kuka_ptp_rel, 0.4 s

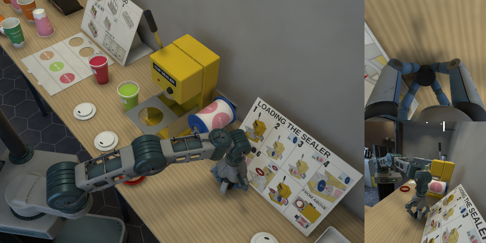R joints 4 -26 66 39 -1 75 -139, 725 193 22, 0 0 -100, -95 32 0, 43, tips 0 -31 156, 31 0 156, 0 31 157, -31 0 157. Torso joints 587. Base. Camera 624 -417 1150, -8 61 -79, 99 14 1

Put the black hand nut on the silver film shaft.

PTP_REL {A1 1.40, A2 -3.18, A3 -3.51, A4 2.44, A5 5.34, A6 -0.14, A7 -3.39}
GRIP(28.6)
